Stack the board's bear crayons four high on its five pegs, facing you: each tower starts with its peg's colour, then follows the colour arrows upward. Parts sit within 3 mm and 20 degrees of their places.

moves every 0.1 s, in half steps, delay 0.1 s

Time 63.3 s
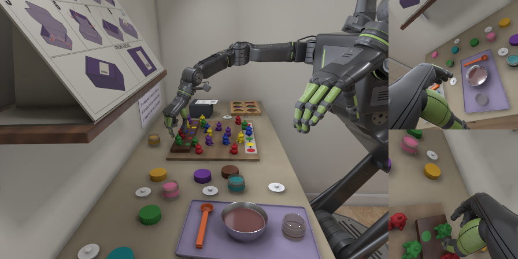C522 R477594483501600501424501435022t515521625i515573626m506543574r490542565l478540558e546534552 L562548370500600500599500517096t515512623i521394624m504394625r487393622l472396602e648536350

R570478508500520500500
R596496511497528501500r500499501
R611508512497532501500l500499501
R619516512498534499500
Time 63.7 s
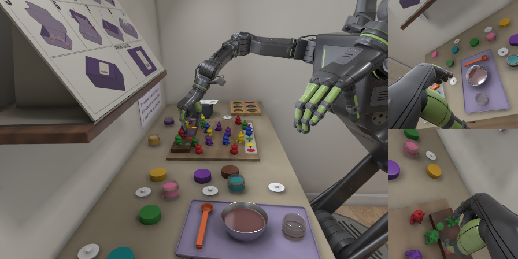C522 R493591485500600500415500448022t515521625i515573626m506543574r490540566l479540559e549524561 L562548370500600500599500517096t515512623i521394624m504394625r487393622l472396602e649536350

R615518510501534498500e508490518
R607516508500532500500e503494506 Le497504501
R592512506500528500500
R561508505501518498500
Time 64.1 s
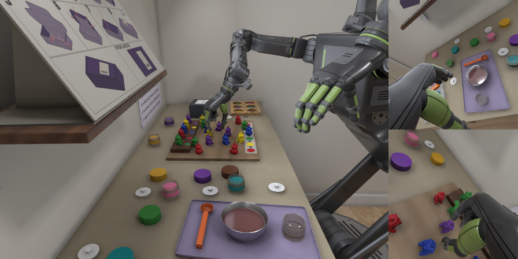C522 R516594486498600499405498469022t515521625i515573626m506543574r490540566l478539560e552522567 L562548370500600500599500517096t515512623i521394624m504394625r487393622l472396602e648537350

R532504504501510498500
hold
hold
hold
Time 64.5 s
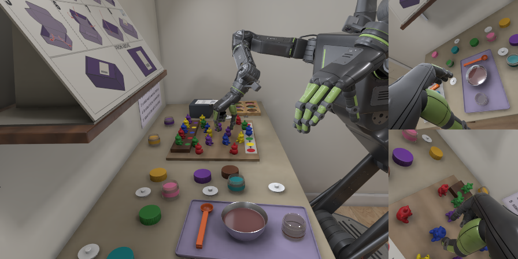C522 R522595487498600499403498476022t515521625i515573626m506543574r490540566l478539560e551523566 L562548370500600500599500517096t515512623i521394624m504394625r487393622l472396602e648537350

R504514502498498499500
R505530503t500506500i500494500
R504540505
R502538501t500506500i500494500
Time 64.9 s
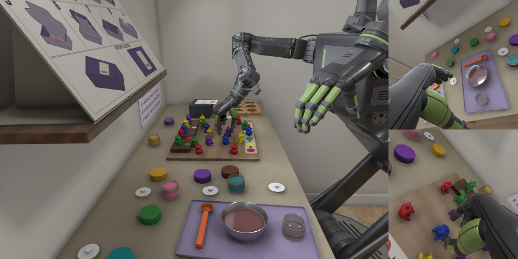C522 R522599487499600499403499475018t515524625i515570626m506543574r490540566l478539560e551525566 L562548370500600500599500517096t515512623i521394624m504394625r487393622l472396602e648537350

R502528501t500505500i500494500e496512491
R502516501t500505500i500494500 Le500500500
R501506503t500505500i500494500
Rt500502499i500497499
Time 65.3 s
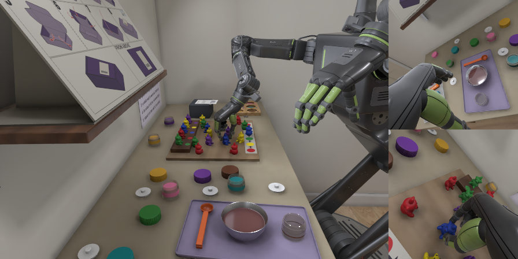C522 R522605487499600499403499475010t515529625i515564626m506544574r490540566l478539560e550528565 L562548370499600500599501517096t515512623i521394624m504394625r487393622l472396602e648538350

Rt500506498i501493498m500500498r500500498l501501498
Rt500507497i501492497m500500497r500500497
Rt500508498i501492498l501500497
Rm500500497r500500497l500500497
R502496501m500500497r500500497
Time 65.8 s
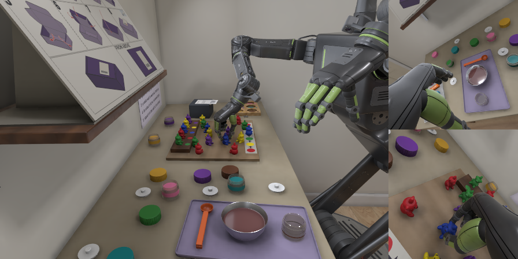C522 R522605487499600499403499475008t515530624i515562625m507544572r490540564l479539558e550528565 L562548370500600500599500517096t515512623i521394624m504394625r487393622l472396602e648537350

R502490501500498500500m500500497r500500497l500500498
R497478501t501508498m500500497r500500497l500501498
R475454500500492500500
R449432498500484500500m500500497r500501498l500501498
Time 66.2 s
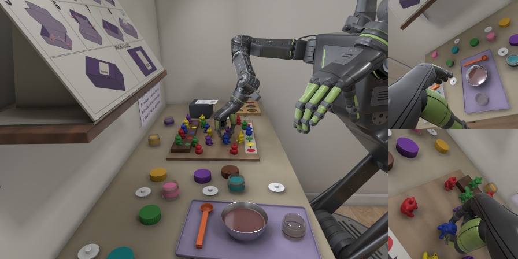C522 R522603487499600499403499474008t515530624i515562626m507544568r490540560l479540555e550527565 L562548370500600500599500517096t515512623i521394624m504394625r487393622l472396602e648537350

R419424495500476500500
R396430492501468498500
R380450490501462498500m500501498r499501499l500501499e492488473
R379474489500462500500e482508457
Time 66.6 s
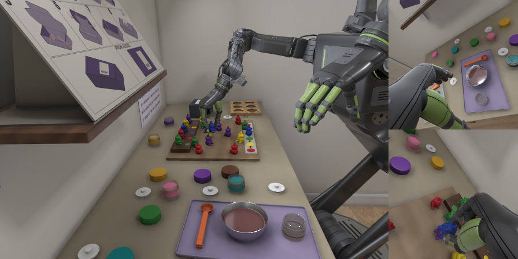C522 R506589485501600500409501459008t515530624i515562626m507544566r490541558l478541553e552520566 L562548370499600500599501517096t515512623i521394624m504394625r487393622l472396602e648537350

R385490490499464502500
R397498493499468502500
R431508497499476502500
R464514499502486501500
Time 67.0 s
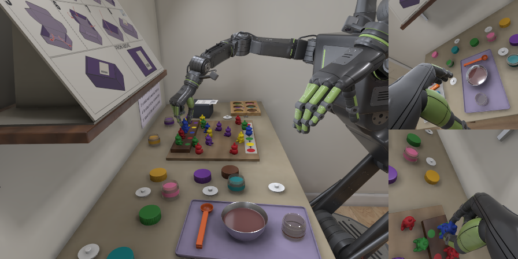C522 R481586483502600500423501436009t515530624i515562626m507545564r490542558l478542552e547526555 L562548370500600500599500517096t515512623i521394624m504394625r487393622l472396602e648537350

R487510502
hold
R504500502499500502500
hold
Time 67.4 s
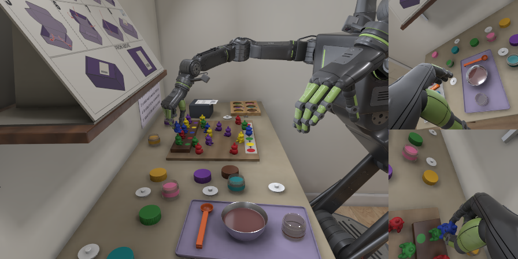C522 R476588482502600501427502432009t515530624i515562626m507545564r490542558l478542552e546530551 L562548370499600500599501517096t515512623i521394624m504394625r487393622l472396602e648537350

hold
R501498503
R501502503
R503506504499500502500
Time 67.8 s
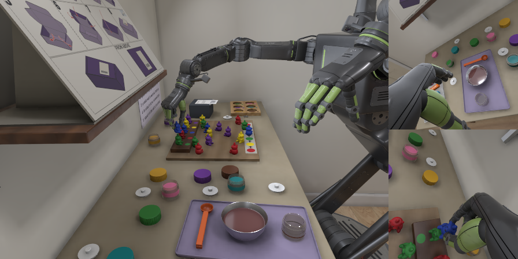C522 R476588482501600501427501432009t515530624i515562626m507545564r490542558l478542552e546530552 L562548370500600500599500517096t515512623i521394624m504394625r487393622l472396602e648537350

R503508504
R503508504
R501508503
R501508503
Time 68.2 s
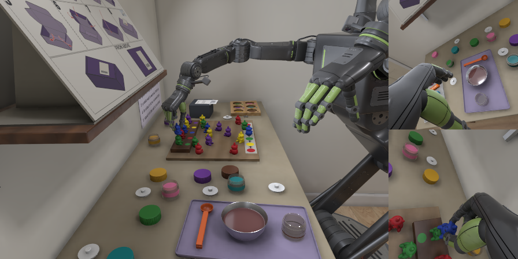C522 R476590483501600500427501432009t515530624i515562626m507545564r490542558l478542552e546531552 L562548370500600500599500517096t515512623i521394624m504394625r487393622l472396602e648537350

R502508501
R502506501t500506499i501494499r500501500
R501504503t500502500i500498500r500501500
Rt500499500i500501500r500499500
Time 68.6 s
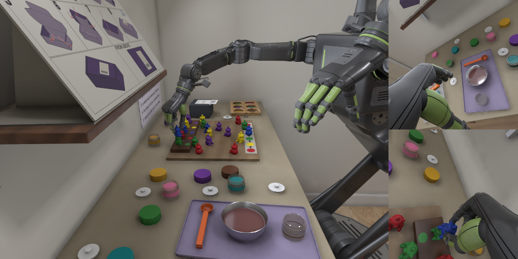C522 R476592483501600500427501432009t515530624i515563626m507545564r490542558l478542552e546532552 L562548370500600500599500517096t515512623i521394624m504394625r487393622l472396602e648537350

R504496502t500497500i500503500r500499500
R504494502t500495500i500505500
R501492503t500491500i500510499m500501503r500500503l500499502
Rt500494500i500507499m500499507r500500504l501497503
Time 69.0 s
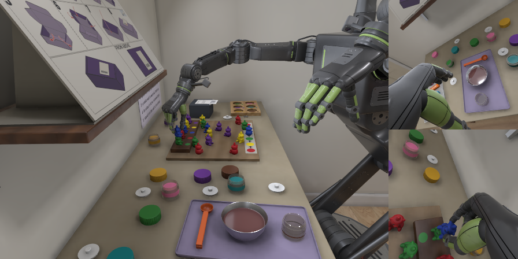C522 R476592483501600500427501432015t515526624i515567626m507545564r490541558l478542552e546532552 L562548370500600500599500517096t515512623i521394624m504394625r487393622l472396602e648537350

Rm500500506l500499503
Rm499499505r500500502
Rm499499504r500500502l500500502
R502492501r500500502
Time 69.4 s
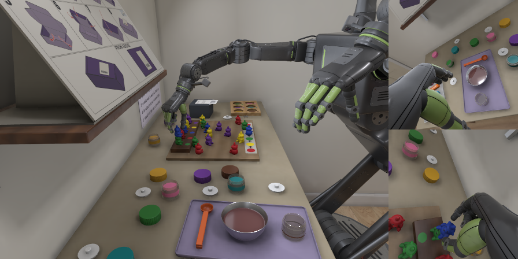C522 R476592483501600500427501432022t515521624i515572625m506544571r490541562l478540555e546532552 L562548370500600500599500517096t515512623i521394624m504394625r487393622l472396602e648537350

R504480502m500500502r500500502e499486497
R505460503m500500501r500500502l501500502e500476500
R511448506498496499500r500500502e504472509
R532454517498486499500e511480535
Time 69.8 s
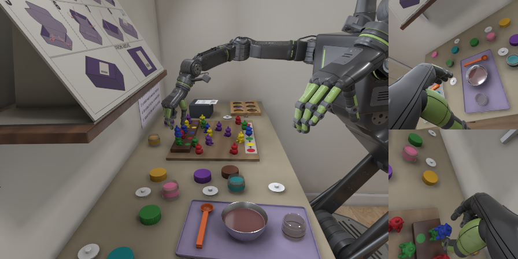C522 R476586483501600500427501431022t515521624i515573625m506543574r490541564l478539558e546529552 L562548370500600500599500517096t515512623i521394624m504394625r487393622l472396602e648537350

R556472530500476500500r500499501l500500501e518486560
R582498542500466500500r500499501
R598516546500460500500
R606528548498456499500
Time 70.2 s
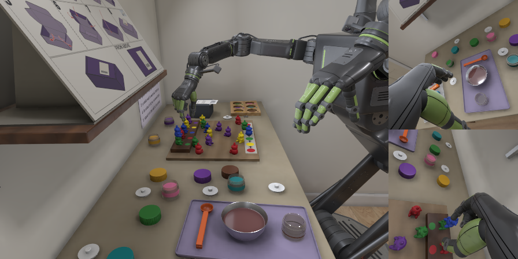C522 R490582489500600500442500418022t515521624i515573625m506543574r490540566l478539559e550526564 L562548370500600500599500517096t515512623i521394624m504394625r487393622l472396602e648538350

R606534548498456499500e540524578
R606536548498456499500
R604534547500456500500
R599532544500458500500
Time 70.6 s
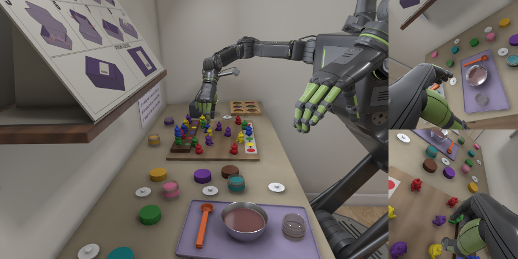C522 R512589499499600499471499404022t515521624i515573625m506543574r490540566l478539559e558531582 L562548370500600500599500517096t515512623i521394624m504394625r487393622l472396602e648537350

R587530540499462497500
R560520528499474497500
R533510515501486498500e513502514
R513504505e504496505
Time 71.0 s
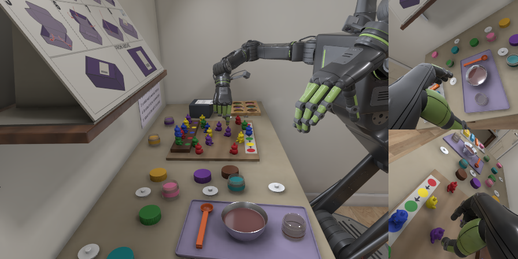C522 R527595507499600500495499400022t515521624i515573625m506543574r490540566l478539559e567536592 L562548370500600500599500517096t515512623i521394624m504394625r487393622l472396602e648537350

Re502498501
R502500501498500499500
hold
hold
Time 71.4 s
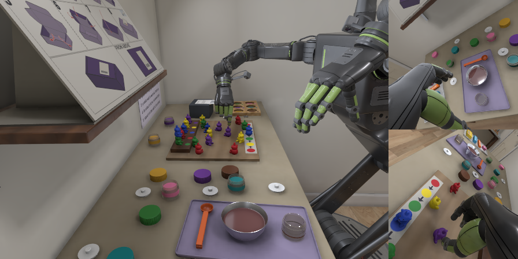C522 R528595507500600499495499400022t515521624i515573625m506543574r490540566l478539559e567536592 L562548370499600500599500517096t515512623i521394624m504394625r487393622l472396602e648537350

R501514503502502501500
R499530502502504501500t500505500i500496500
R499538502502504501500
R499538502500504500500t500505500
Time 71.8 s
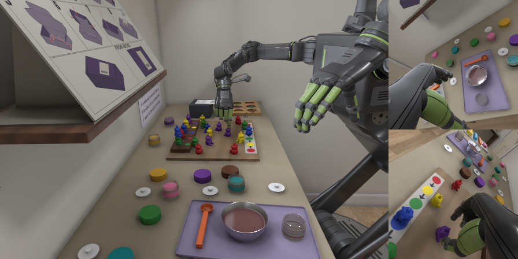C522 R528600507499600500494500400019t515523624i515571625m506543574r490540566l478539559e567537592 L562548370500600500599500517096t515512623i521394624m504394625r487393622l472396602e648537350

R501530503t500505500i500496500
R501518503t500504500
R502506501t500504500i500496500
R502500501t500504500i500496500
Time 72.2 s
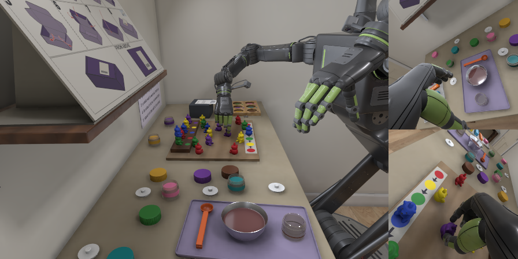C522 R527605507500600500492500400012t515529624i516567625m506543574r490540566l478539559e566540592 L562548370500600500599500517096t515512623i521394624m504394625r487393622l472396602e648537350

Rt500504500i500496500
Rt500504500i500496500
Rt500502499i500498499
Rt500506498i500494498m500500498r500501498l501500498
Rt500507498m500500497r500500497
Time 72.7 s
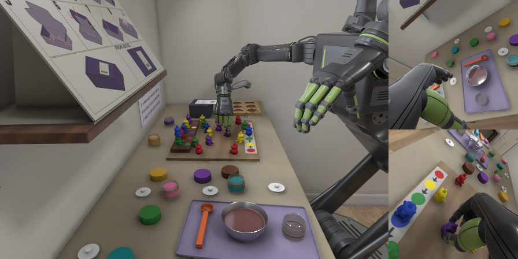C522 R527605507500600500492500400008t515531625i516565626m506543574r490540566l478539559e566540592 L562548370500600500599500517096t515512623i521394624m504394625r487393622l472396602e648537350

R499492502500504500500i501493498l501500497
R494480503500512500500m500500497r500500497
R480456503500530500500m500500497r500500497l500500498e504470509
R469434506500546500500t501507498m500500497l500500498
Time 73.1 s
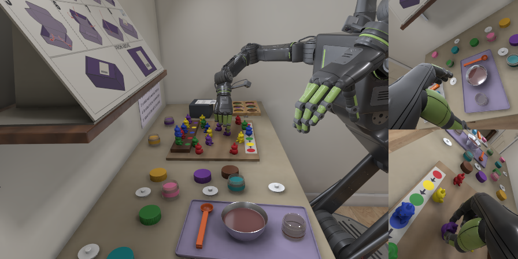C522 R526603507500600500486500401007t515532624i516564625m506544570r490540562l479539556e567537592 L562548370500600500599500517096t515512623i521394624m504394625r487393622l472396602e648537350

R460424506500560500500m500500497r500500497l500501498
R455430508500570500500
R452450506500574500500m500500497r500501498l500501498
R452472506500574500500
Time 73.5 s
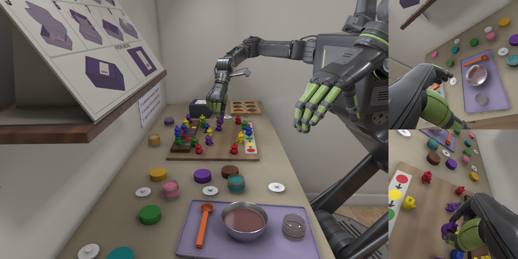C522 R518590508499600500449500414007t515532624i516564625m506544567r490540560l479540554e568531593 L562548370500600500599500517096t515512623i521394624m504394625r487393622l472396602e648537350

R452488506500574500500e477484474
R451496507500574500500m500501499r500501499l500501499e472486467
R451500507500574500500
R451500507500574500500
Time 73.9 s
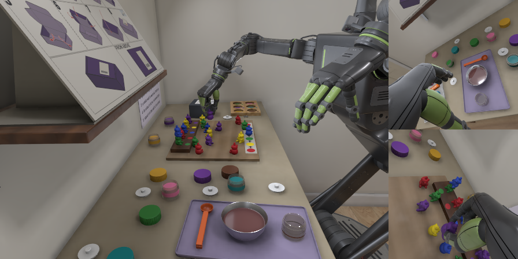C522 R506586509500600500409500459007t515532624i516564625m506544565r490541558l478541552e562527586 L562548370500600500599500517096t515512623i521394624m504394625r487393622l472396602e648537350

R451498507500576500500
R452498508500576500500e461494438
R453500507500574500500e462492432
R451498507500574500500
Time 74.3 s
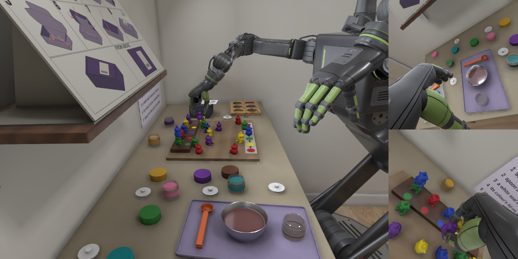C522 R496586510500600500400500507007t515532624i516564625m506545565r490541558l478542552e556526577 L562548370500600500599500517096t515512623i521394624m504394625r487393622l472396602e648537350

R451498507500574500500
R452498508502572501500
R458498507501566503500
R465498506499556502500e480504428
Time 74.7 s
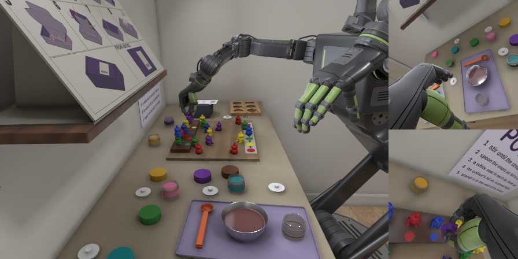C522 R486586512500600500418500558007t515532624i516564625m506545565r490541558l478542552e549527561 L562548370500600500599500517096t515512623i521394624m504394625r487393622l472396602e648538350

R477504506499536502500
R488508505500518500500
R498508504500508500500
hold
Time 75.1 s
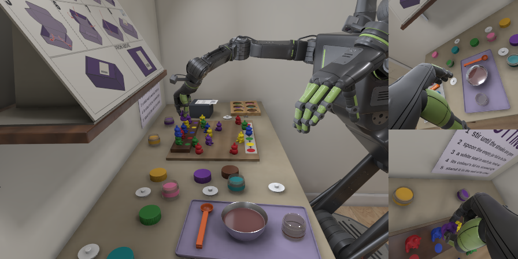C522 R480588512500600499439500579007t515532624i516564625m506545565r490541558l478542552e546528550 L562548370499600500599501517096t515512623i521394624m504394625r487393622l472396602e648537350

hold
R502498501502500501500
R502502501505500503500
R500506500508502502500
